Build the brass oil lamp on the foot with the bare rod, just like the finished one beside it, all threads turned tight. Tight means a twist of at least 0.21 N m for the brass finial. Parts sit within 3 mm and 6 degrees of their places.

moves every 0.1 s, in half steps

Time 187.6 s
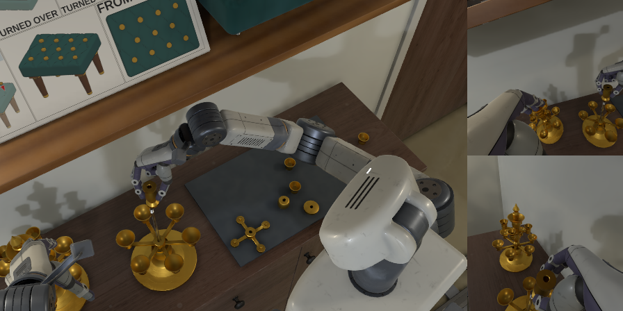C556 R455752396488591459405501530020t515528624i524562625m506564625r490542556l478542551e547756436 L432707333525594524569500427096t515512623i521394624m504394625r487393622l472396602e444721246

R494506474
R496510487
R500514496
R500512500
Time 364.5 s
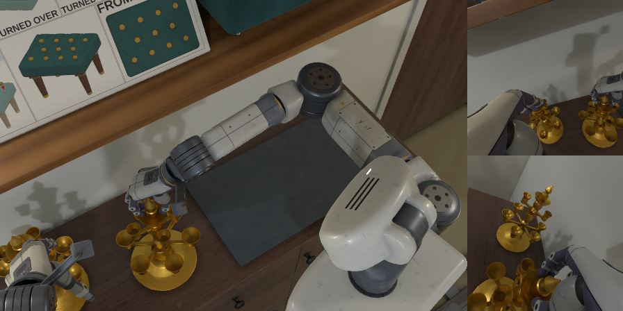C556 R454763392500600500400500498033t515523624i524571625m506571625r490540566l479539560e546717442 L432707333525594524569500427096t515512623i521394624m504394625r487393622l472396602e443722247

R498500501498464501500
hold
hold
R501500497500500500500t500505500i500496500m500495500
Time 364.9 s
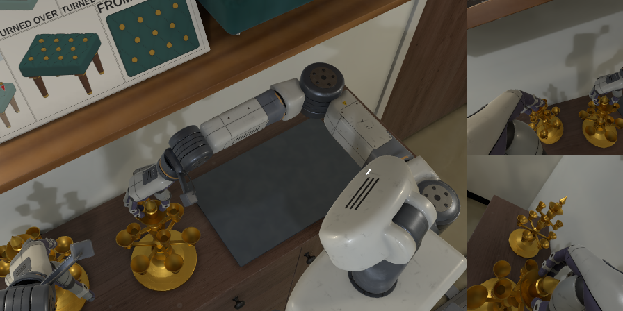C556 R454763393500600500402500482033t515523624i524571625m506571625r490540566l479539560e548718443 L432707333525594524569500427096t515512623i521394624m504394625r487393622l472396602e443722247

hold
R500500500i500496500m500495500
Rt500504500i500495500m500495500
Rt500499500m500499500
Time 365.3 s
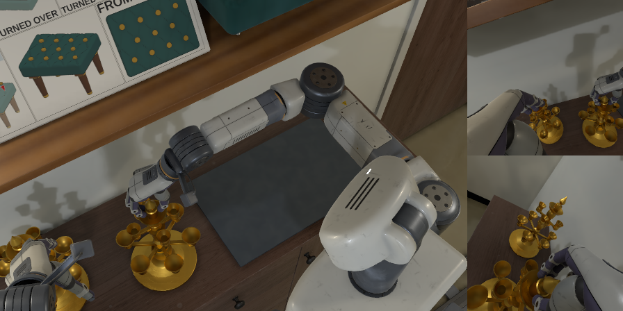C556 R454763392500600500402500482024t515527624i524566625m506566626r490540566l479539560e548718443 L432707333525594524569500427096t515512623i521394624m504394625r487393622l472396602e443722247

Ri500495500
Rt501506499i500498500m500496499
Rt502519495i499492497m500490496r500500498l500500498
Rt502525492i498489496m499487495r500500497l501500497
hold
